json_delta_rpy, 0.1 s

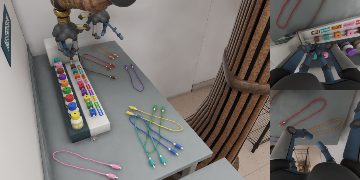R 735 -173 988, 0 0 -100, -10 -99 0, 26, tips 0 -23 163, 146 0 157, 0 23 163, -146 0 157. L 801 104 1009, 7 -7 -100, -93 35 -9, 0, tips 0 12 179, 8 -1 179, -1 -8 179, -10 0 179. Base. Camera 219 988 1562, 19 -75 -63, -97 -24 1

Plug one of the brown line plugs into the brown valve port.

{"left": {"position": {"x": 0.5, "y": 0.3, "z": -4.9}}}
